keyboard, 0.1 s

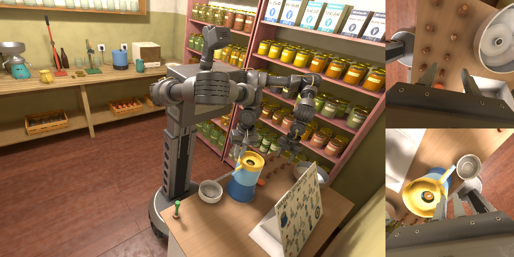R 271 576 693, 1 100 -1, -100 1 -2, 16. L 589 700 846, 0 100 0, 66 0 -75, 58. Base. Camera 1685, 6 55 83, 99 -11 0

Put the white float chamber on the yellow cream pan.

R> a18 f10 s4
